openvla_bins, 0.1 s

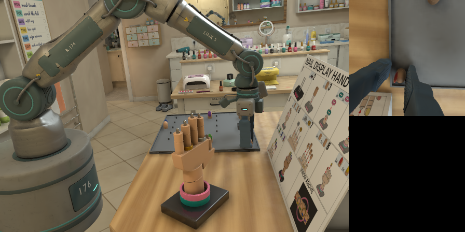R 232 78 894, 9 94 33, 37 -34 86, 29. Camera 1291, -10 -94 -33

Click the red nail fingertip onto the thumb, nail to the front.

128 128 128 128 128 128 0
